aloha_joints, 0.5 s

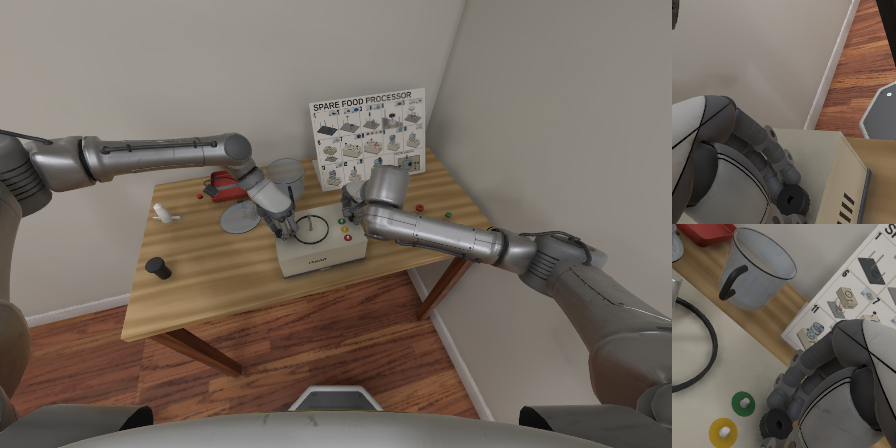R joints 44 36 -62 116 24 -77 58, 602 -47 125, 2 -1 -100, 92 38 1, 22, tips 15 30 134, 26 68 135, 6 68 134, -11 47 60. L joints 69 56 -79 103 118 -60 -72, 546 151 126, -1 -1 -100, 49 87 -1, 23, tips 15 -29 134, 25 -68 135, 6 -68 135, -11 -47 60. Torso joints 833. Base. Head 0 52. Camera 133 1 685, 62 0 -79, 0 -100 0
[1.199, 0.975, -1.374, 1.805, 2.056, -1.041, -1.255, 0.22, 0.015, -0.029, 0.134, 0.025, -0.068, 0.135, 0.006, -0.068, 0.135, -0.011, -0.047, 0.060, 0.774, 0.626, -1.079, 2.021, 0.418, -1.342, 1.008, 0.21, 0.015, 0.030, 0.134, 0.026, 0.068, 0.135, 0.006, 0.068, 0.134, -0.011, 0.047, 0.060, 0.833, 0.000, 0.000, 0.000, 0.001, 0.901]

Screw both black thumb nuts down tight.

[1.104, 1.153, -1.502, 2.143, 1.161, -0.554, 0.123, 0.30, 0.014, -0.026, 0.134, 0.025, -0.073, 0.135, 0.006, -0.075, 0.135, -0.011, -0.046, 0.063, 0.992, 0.801, -1.181, 1.906, 1.212, -0.865, -0.017, 0.30, 0.015, 0.026, 0.134, 0.026, 0.074, 0.135, 0.006, 0.074, 0.134, -0.011, 0.045, 0.064, 0.832, 0.000, 0.000, 0.000, 0.001, 0.901]
